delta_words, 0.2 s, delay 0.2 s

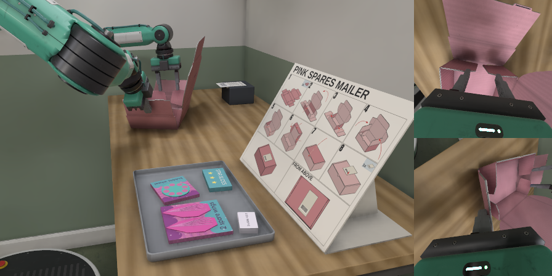R -190 339 1134, 20 76 62, 7 -64 77, 0. L -154 349 1463, 8 100 0, 99 -8 -10, 60. Base. Camera 436, 0 36 93, 100 0 0

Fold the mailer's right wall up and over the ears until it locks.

R right 10 up 15 away 32 cw 1 tipright 1 open 1 L left 5 down 12 near 3 tipaway 0 close 12 B500500500
